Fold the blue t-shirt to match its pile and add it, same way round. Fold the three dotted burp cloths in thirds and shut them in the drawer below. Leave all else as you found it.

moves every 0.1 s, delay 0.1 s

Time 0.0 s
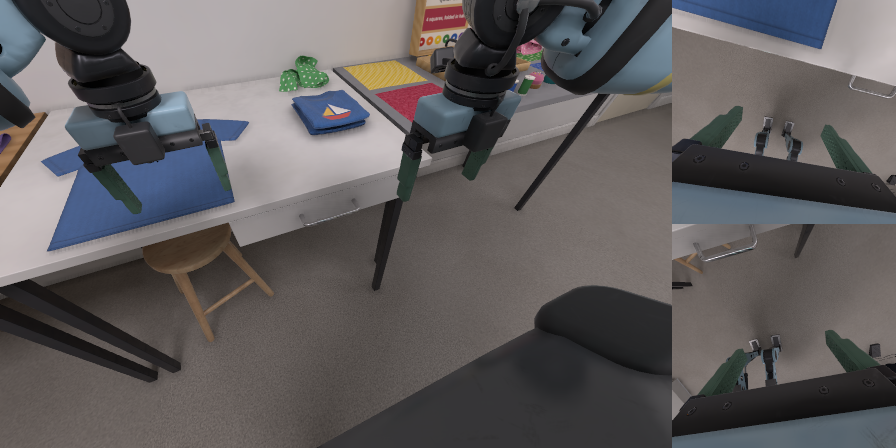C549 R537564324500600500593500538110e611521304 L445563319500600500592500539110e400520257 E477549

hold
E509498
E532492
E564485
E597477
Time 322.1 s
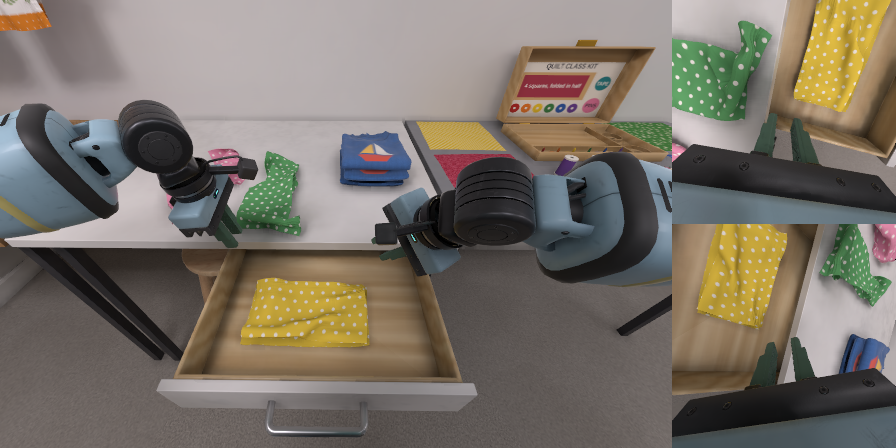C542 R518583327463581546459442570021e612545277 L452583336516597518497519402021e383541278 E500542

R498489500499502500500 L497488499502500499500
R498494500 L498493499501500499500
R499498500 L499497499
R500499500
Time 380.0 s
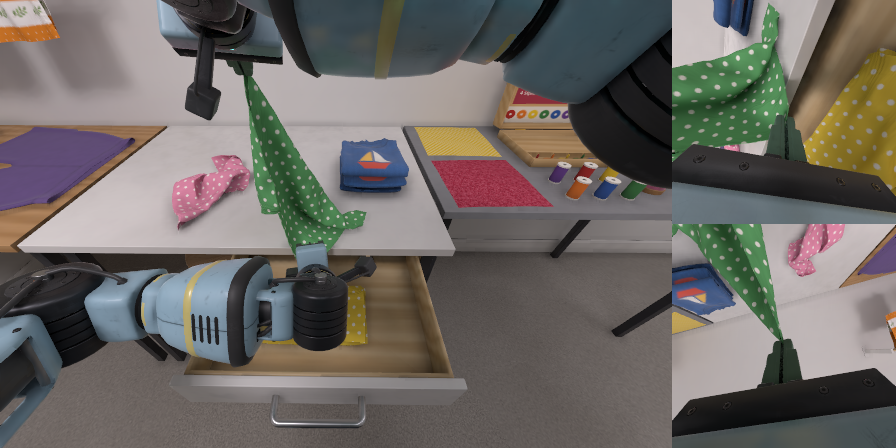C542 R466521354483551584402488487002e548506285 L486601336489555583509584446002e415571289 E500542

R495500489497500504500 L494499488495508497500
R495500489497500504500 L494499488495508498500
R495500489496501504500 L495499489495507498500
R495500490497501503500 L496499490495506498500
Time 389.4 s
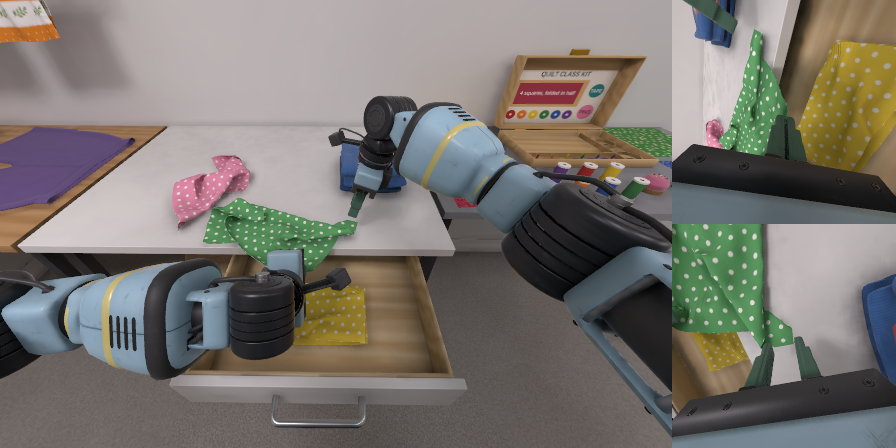C542 R509594365476597505521501598030e560548295 L483601329507564577503577436002e402569285 E500542

R500501500500500500494
R501508499500502499500
R500515498500503498500
R500519498500503497500
R500518498500503498500
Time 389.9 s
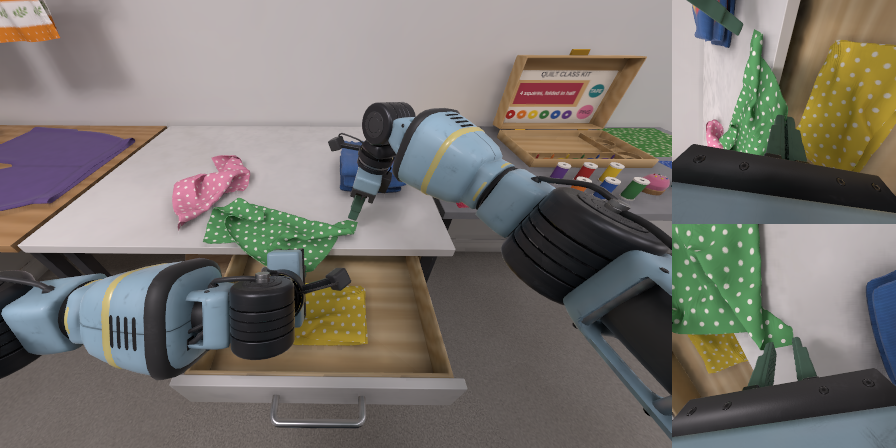C542 R509598364478597505524500597024e560551295 L483601329507564577503577436002e402569285 E500542

R500510498500502499500
hold
R500500500
hold
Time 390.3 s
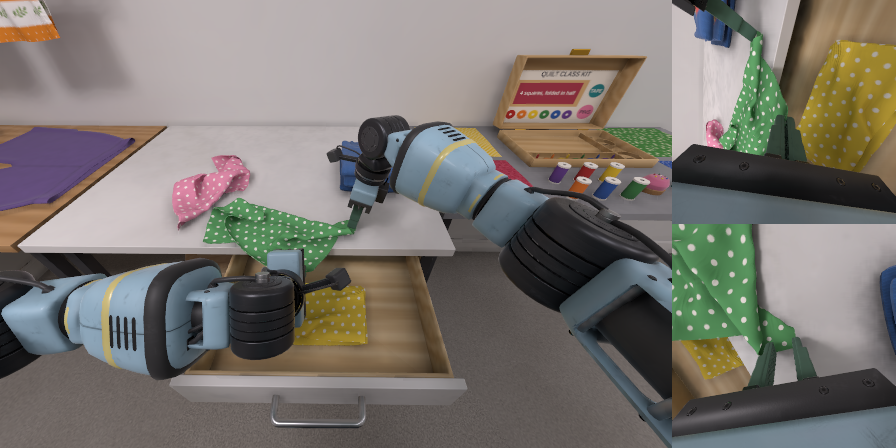C542 R509602364480598506526500597024e561552294 L483601329507564577503577436002e402569285 E500542

hold
R500501500
R500503500
R500503500e501498500
R500503500
R501502501
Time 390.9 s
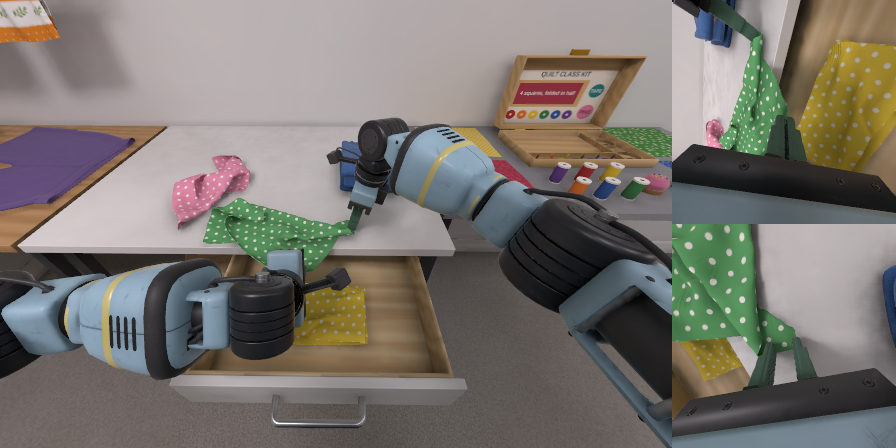C542 R509603364480598506526500597024e561552294 L483601329507564577503577436002e402569285 E500542

R501504500
R500503500
R500503500
R500503500
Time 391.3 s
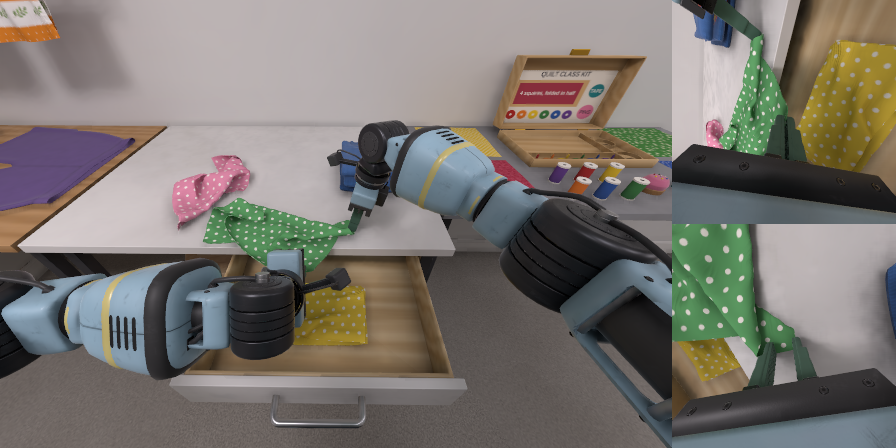C542 R509604364480598506526500597024e561552294 L483601329507564577503577436002e402569285 E500542

R500503500
R500500500
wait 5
R500501500
R500502500
R500503500
hold
hold
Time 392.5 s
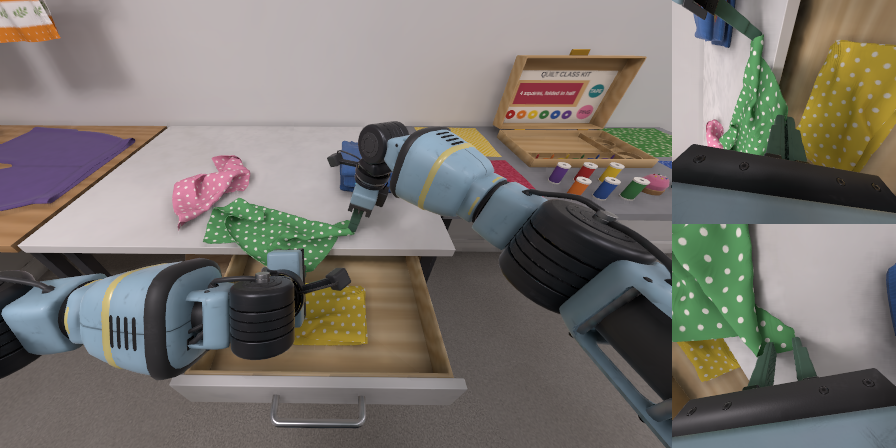C542 R509605364480598506526500597024e561553294 L483601329507564577503577436002e402569285 E500542

hold
hold
hold
R500503500500500500491
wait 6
R500503501500500499493
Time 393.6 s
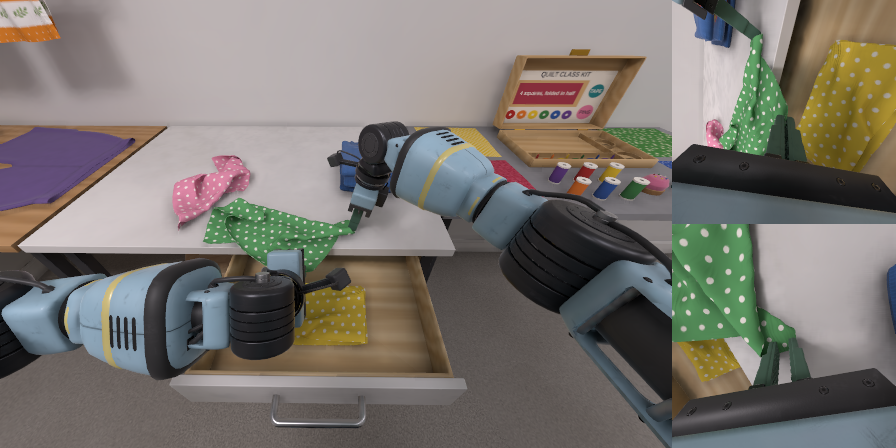C542 R509605364480598506526500597015e561553294 L483601329507564577504577436002e402569285 E500542

hold
R500503501500500500497
hold
R500503500
